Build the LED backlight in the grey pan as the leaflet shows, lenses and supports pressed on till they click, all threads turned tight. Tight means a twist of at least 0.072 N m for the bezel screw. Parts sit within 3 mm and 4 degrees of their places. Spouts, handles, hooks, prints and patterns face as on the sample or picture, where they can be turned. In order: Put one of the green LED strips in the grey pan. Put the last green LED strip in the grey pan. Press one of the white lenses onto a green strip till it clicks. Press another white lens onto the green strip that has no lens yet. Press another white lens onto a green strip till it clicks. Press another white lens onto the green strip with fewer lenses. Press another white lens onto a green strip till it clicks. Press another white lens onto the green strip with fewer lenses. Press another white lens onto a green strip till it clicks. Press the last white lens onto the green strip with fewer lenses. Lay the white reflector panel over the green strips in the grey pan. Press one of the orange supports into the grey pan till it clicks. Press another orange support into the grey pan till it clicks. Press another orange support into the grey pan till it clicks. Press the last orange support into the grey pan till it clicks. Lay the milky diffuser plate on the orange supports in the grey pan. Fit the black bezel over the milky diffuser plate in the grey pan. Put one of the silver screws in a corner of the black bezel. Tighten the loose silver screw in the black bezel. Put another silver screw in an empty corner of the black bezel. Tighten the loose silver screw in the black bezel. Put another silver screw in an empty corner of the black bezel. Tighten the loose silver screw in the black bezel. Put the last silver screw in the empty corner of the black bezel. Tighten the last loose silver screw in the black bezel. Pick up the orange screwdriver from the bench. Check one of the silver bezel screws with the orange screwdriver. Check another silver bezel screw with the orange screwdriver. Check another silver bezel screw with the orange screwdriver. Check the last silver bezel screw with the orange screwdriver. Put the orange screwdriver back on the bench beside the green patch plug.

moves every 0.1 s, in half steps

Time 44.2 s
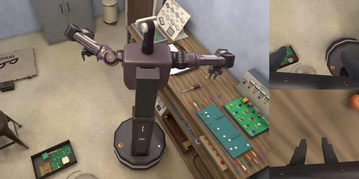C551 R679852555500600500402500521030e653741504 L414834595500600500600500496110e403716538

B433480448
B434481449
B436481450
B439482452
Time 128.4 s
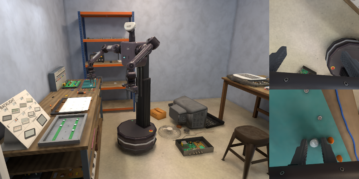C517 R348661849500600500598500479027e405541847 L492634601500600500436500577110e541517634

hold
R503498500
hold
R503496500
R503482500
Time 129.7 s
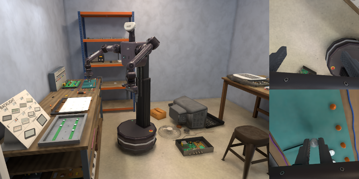C517 R343652832501600500600499491017e404541846 L492634601500600500436500577110e541517634

hold
hold
hold
hold
B503501503
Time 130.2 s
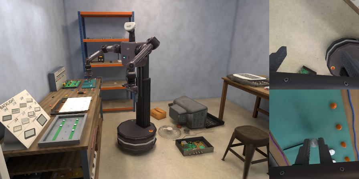C517 R343652832500600500600500491017e404542846 L492634601500600500436500577110e541517634

B508502509
B513504517
B518506523
B524508529
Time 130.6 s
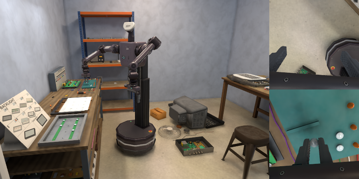C517 R335652818500600500600500496017e397542837 L497634595500600500432500573110e543517631

B529510535
R504498498 B533511541
B537513547
B540514551
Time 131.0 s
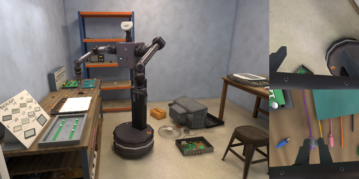C517 R321652780500600500600500510017e381542810 L511634582500600500423500564110e551517624

B544516555
B547517559
B549518563
B551519565
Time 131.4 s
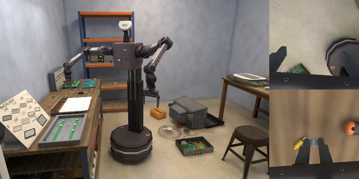C517 R310652734501600500597499525017e363542768 L530634568500600500414500551110e564517616

B553519567
B554520569
B554520570
B555521569
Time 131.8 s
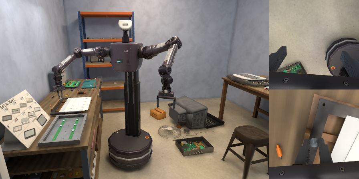C517 R309652663501600500588499548017e352542716 L561634554500600500404500529110e581517609

R503496502499500502500 B555520569
B553520567
B552519566
B550518563
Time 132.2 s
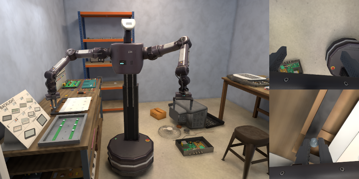C517 R321652603500600500576500565017e353541663 L590634548500600500400500508110e599517606

B547517560
B544516556
B541515552
B538513548
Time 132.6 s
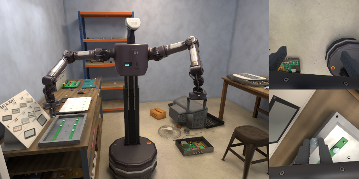C517 R340652556500600500564500577017e362541619 L615634548500600500400500492110e614517607

B534511543
B529509537
B524508530
B520507524
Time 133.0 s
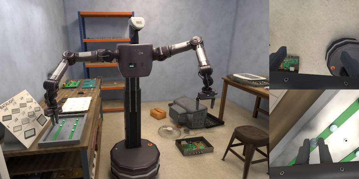C517 R356652529500600500556500583017e372541592 L630634550500600500402500481110e624517609

B515505518
B509503512
hold
hold
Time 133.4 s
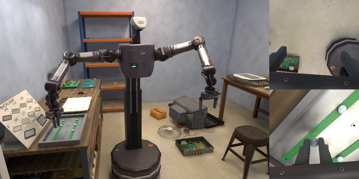C517 R361652522500600500553500585017e376541583 L635635551500600500402500478110e627517610

hold
hold
hold
hold
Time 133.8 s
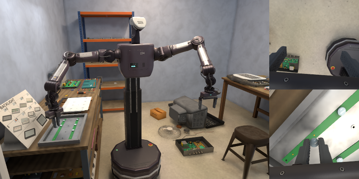C517 R361652522500600500553500585017e376541583 L634634551500600500402500478110e627517609

hold
hold
hold
hold
